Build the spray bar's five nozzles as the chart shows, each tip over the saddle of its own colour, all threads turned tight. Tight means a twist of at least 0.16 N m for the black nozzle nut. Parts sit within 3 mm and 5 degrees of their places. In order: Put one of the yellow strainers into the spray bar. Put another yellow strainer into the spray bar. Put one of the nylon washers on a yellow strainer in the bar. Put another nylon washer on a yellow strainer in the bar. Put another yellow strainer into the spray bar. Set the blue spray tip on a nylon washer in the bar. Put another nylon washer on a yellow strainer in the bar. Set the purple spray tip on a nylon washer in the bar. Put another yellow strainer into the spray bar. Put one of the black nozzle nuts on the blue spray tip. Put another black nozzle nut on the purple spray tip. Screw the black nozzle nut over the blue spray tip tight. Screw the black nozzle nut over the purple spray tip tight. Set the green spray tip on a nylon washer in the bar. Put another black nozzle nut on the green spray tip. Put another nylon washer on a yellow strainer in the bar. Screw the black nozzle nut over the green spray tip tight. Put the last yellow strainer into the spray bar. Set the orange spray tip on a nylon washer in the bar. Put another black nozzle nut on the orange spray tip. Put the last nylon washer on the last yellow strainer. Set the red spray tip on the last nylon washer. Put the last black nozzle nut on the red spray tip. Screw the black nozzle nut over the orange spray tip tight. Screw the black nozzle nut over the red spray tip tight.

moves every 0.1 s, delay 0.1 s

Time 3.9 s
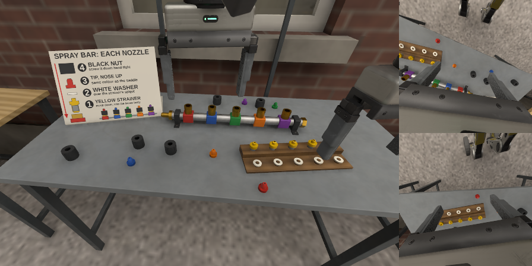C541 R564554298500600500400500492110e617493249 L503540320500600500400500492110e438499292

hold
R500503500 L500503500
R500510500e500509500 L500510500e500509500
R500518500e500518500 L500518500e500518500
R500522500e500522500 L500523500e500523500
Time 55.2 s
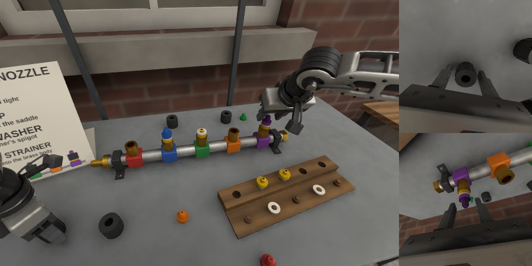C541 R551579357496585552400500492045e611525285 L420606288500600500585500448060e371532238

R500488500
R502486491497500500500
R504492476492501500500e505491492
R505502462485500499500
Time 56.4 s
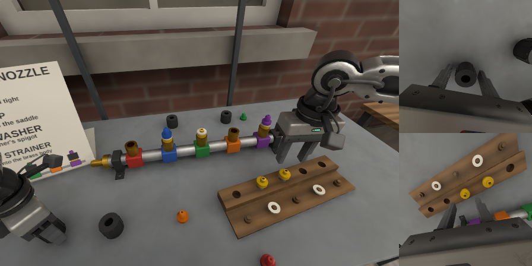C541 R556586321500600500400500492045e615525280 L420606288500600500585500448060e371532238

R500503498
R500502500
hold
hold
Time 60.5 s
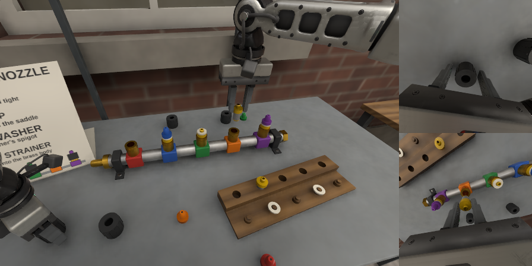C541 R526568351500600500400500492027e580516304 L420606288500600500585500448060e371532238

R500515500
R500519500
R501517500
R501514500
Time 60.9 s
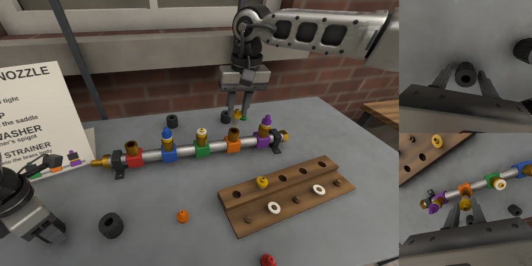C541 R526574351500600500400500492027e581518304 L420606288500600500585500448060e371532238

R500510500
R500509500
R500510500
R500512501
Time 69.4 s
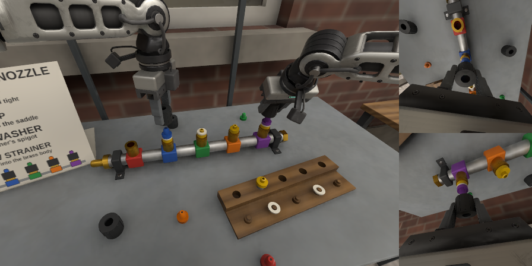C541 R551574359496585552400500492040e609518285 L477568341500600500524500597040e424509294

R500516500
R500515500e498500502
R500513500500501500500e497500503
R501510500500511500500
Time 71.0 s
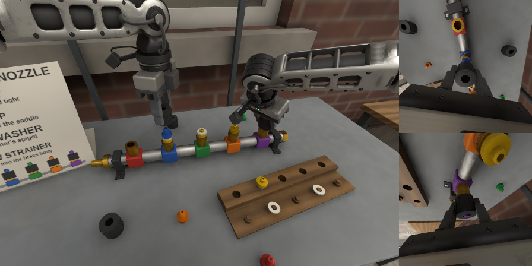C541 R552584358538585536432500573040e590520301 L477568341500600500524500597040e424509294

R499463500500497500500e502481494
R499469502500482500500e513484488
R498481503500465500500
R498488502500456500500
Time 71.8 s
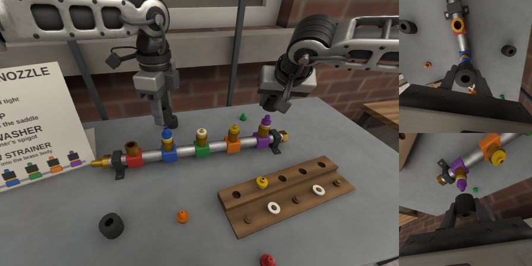C541 R551567359504585552400500509040e606516288 L477568341500600500524500597040e424509294

R500504500500492500500
hold
hold
hold
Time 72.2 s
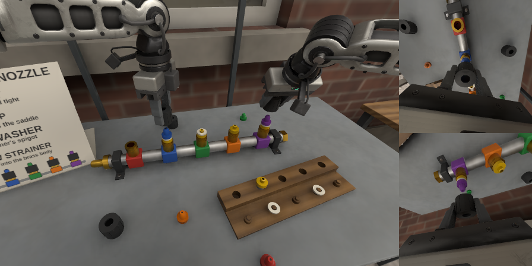C541 R551568359496585552400499492040e609518285 L477568341500600500524500597040e424509294

hold
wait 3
R500509499500499500500
R500518499
R500522500
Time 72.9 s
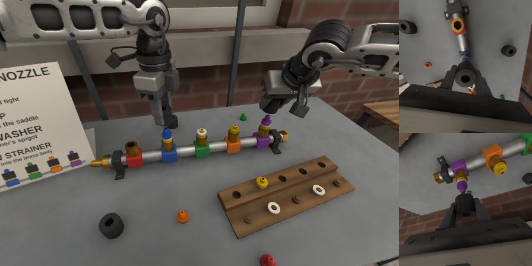C541 R551570358495585552400500492040e609518285 L477568341500600500524500597040e424509294

R500521500
R500519500e499504502
R500517499e498501502
R500514500e498502502
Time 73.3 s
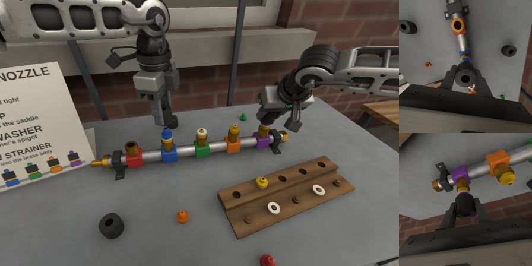C541 R551579358495585552400500492040e609521286 L477568341500600500524500597040e424509294

R500513500500502500500e498505503
R501511500500511500500
R502507501500522500500
R502505501500534499500
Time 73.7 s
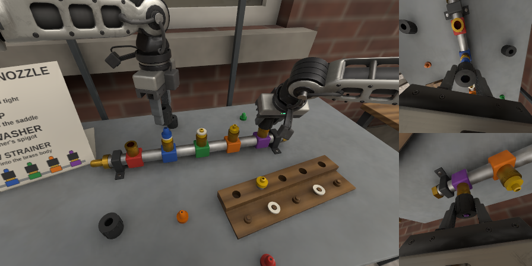C541 R551584359504585552400499508040e606522289 L477568341500600500524500597040e424509294

R503504500500543499500
R503505499500547500500
R503507498500544500500
R502507498500528501500
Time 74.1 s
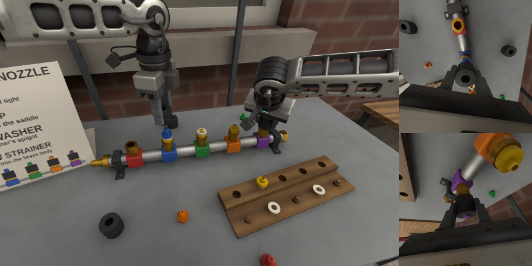C541 R552584359535585540425500566040e592522300 L477568342500600500524500597040e424509294

hold
R500507499499502501500
hold
hold
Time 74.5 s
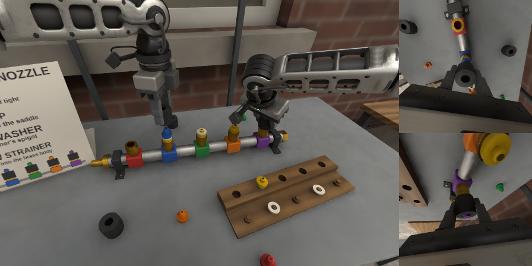C541 R552584359539585536432500573040e590522301 L477568342500600500524500597040e424509294

R500498499
R500489499
R500472501e501484496
R499463500500496500500
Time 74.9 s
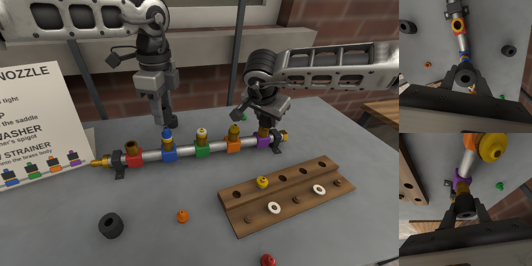C541 R552581358538585536432500573040e591521300 L477568341500600500524501597040e424509293

R498469501500481500500
R498481502499465500500
R498487503500457500500
R497489502500456500500
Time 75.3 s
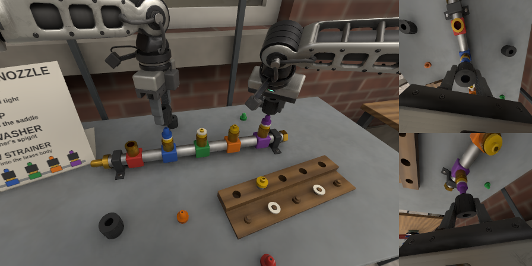C541 R551569359520585548407500538040e600516293 L477568341500600500524500597040e424509294

R497493500500462500500
R499497499500471500500
R500501499500482500500
R500504499500492500500
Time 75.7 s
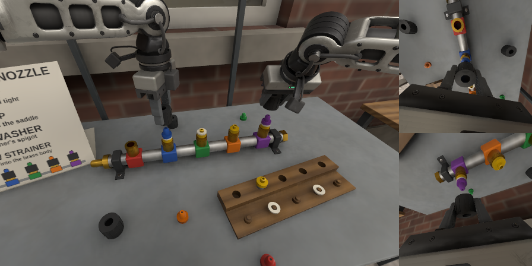C541 R551567359497585552400500494040e609519286 L477568341500600500524500597040e424509294

hold
hold
R500500500500500500500
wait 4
R500509500503500500500
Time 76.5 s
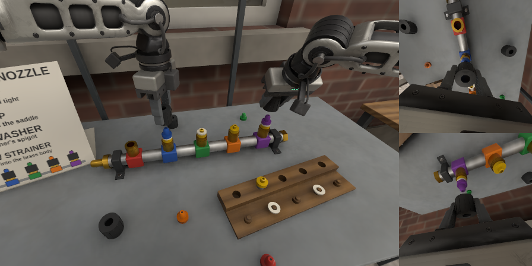C541 R551568359496585552400500492040e610520285 L477568341500600500524500597040e424509294

R500517500505500500500
R501521500504500500500
R500521500e501504500
R500519500
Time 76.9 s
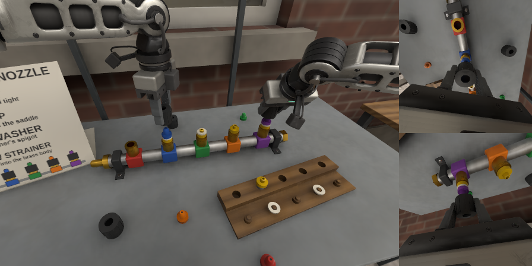C541 R551576359496582556400500492040e611522285 L477568341500600500524500597040e424509294

R500516500
R500515500
R500513500500502500500
R500510501500511500500
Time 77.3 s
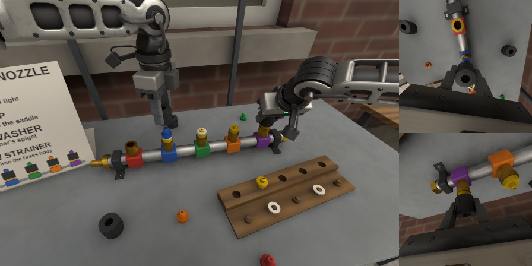C541 R551582359496582556400500493040e610524286 L477568341500600500524500597040e424509294

R501508501500522500500
R502505500500534500500
R504504499500543500500
R504506499500546500500
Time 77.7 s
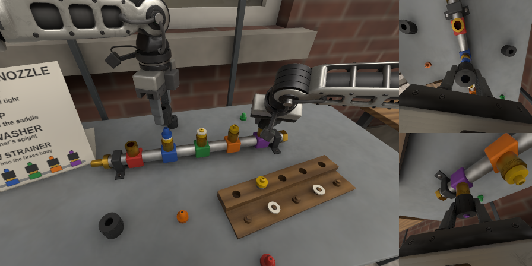C541 R551584359517582554405500531040e604525292 L477568342500600500524500597040e424509294

R503507499500544500500
R502506498500528500500
hold
R500504499
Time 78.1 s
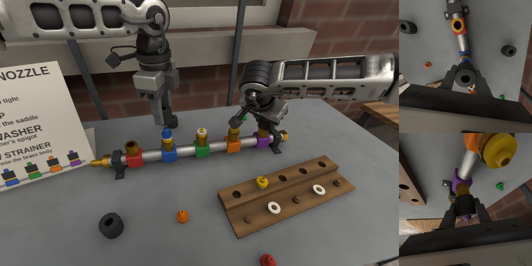C541 R553585358542581540432500573040e591525301 L477568341500600500524500597040e424509294

hold
hold
R500496499498500501500
R500486499
R499470500
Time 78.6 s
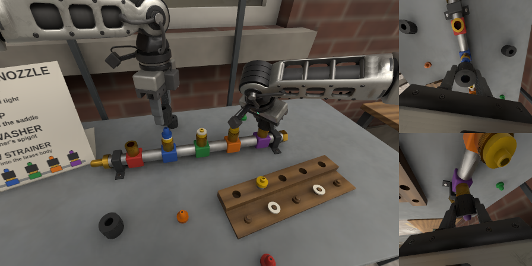C541 R552584358542582539432500573040e591525301 L477568341500600500524500597040e424509294

R499462500500497500500
R499470502500482500500e515484488
R498482503500465500500
R497488502500456500500
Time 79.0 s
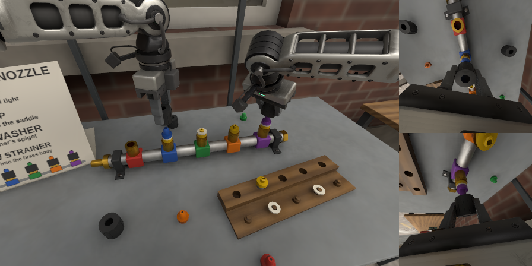C541 R552572359537582543424500565040e594519298 L477568341500600500524500597040e424509294

R496490501500456500500
R497494500500462500500
R499498499500471500500
R500502499500482500500
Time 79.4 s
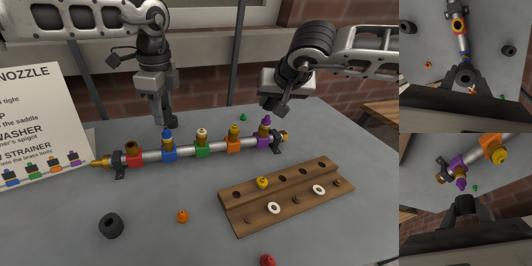C541 R551567359505582556400500509040e608520288 L477568341500600500524500597040e424509294

R500504500500492500500
hold
hold
hold
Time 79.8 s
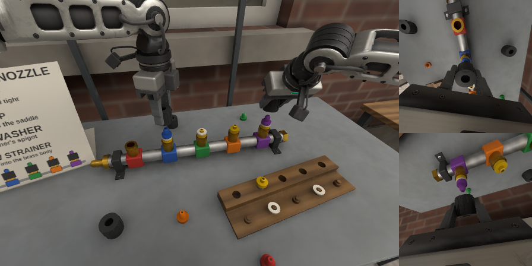C541 R551568359495582557400500492040e611522284 L477568341500600500524500597040e424509294

hold
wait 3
R500508502508500500500
R500515503515500501500
R500519501512499501500
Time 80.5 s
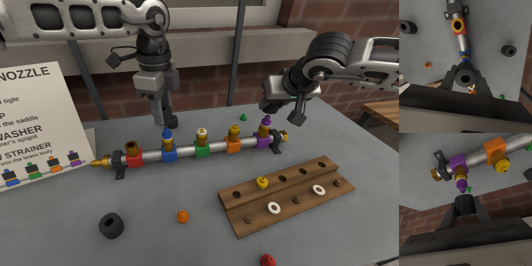C541 R551572360495576565400500493040e613525283 L477568341500600500524500597040e424509294

R500520500506499501500
R500519500502500500500
R500517500
R499514500e499502502
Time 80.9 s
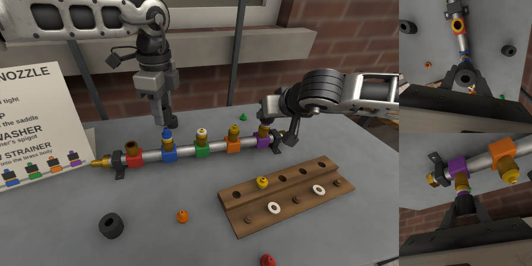C541 R551579360494572569400500492040e614528282 L477568341500600500524500597040e424509294

R500513500500502500500e498502503
R501510501500511500500e492502510
R503508501500522500500e483502519
R504505500500534500500e471502529
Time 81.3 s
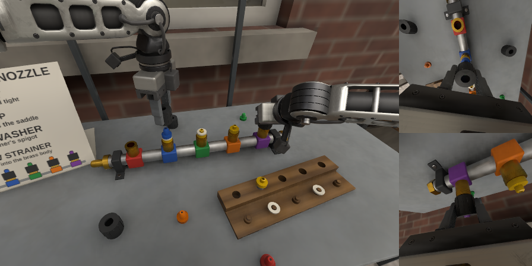C541 R551584360505572569400500508040e609530287 L477568342500600500524500597040e424509294

R505506500499543500500e459502536
R505507499499547500500 L500501501
R505508498500544500500
R503508498500528500500
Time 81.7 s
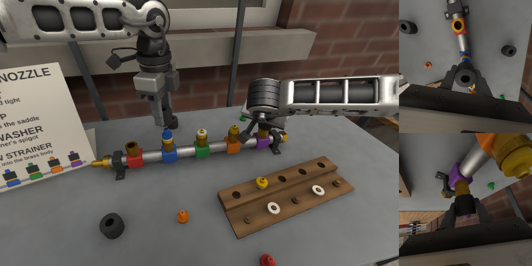C541 R553585360542572555421500561040e596531299 L477569342500600500524500597040e424509294

hold
hold
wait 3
R501506500
R501504500499500501500
